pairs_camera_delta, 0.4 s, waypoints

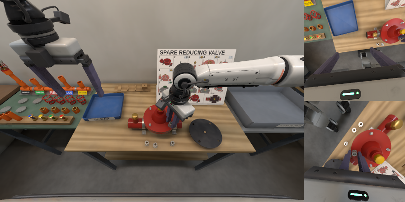R 92 103 482, 0 67 74, -51 -64 58, 27. L -249 -29 356, 0 67 74, 100 1 -1, 128. Base. Head 0 48. Camera 564, 0 -67 -74

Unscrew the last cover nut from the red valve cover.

R: position x=+1 y=+8 z=+9 rotation rx=+0.1 ry=+0.6 rz=+0.4 | L: position x=+0 y=+0 z=+0
